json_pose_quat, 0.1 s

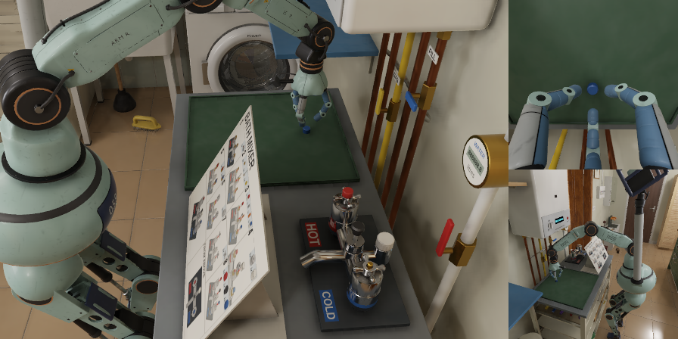R 556 265 59, -1 0 -100, 49 87 0, 41, tips 0 -29 147, 24 14 146, -25 14 146. Base. Camera 349 -807 827, 4 75 -66, 100 -6 0
{"arm": {"position": [0.556, 0.265, 0.059], "rotation": [0.003, -0.252, -0.968, 0.001], "gripper": 0.041, "thumb": [0.000, -0.029, 0.147], "index": [0.024, 0.014, 0.146], "middle": [-0.025, 0.014, 0.146]}, "base": [0.000, 0.000, 0.000]}

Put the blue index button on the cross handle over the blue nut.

{"arm": {"position": [0.557, 0.264, 0.043], "gripper": 0.031, "thumb": [0.000, -0.024, 0.147], "index": [0.020, 0.012, 0.146], "middle": [-0.021, 0.012, 0.146]}}
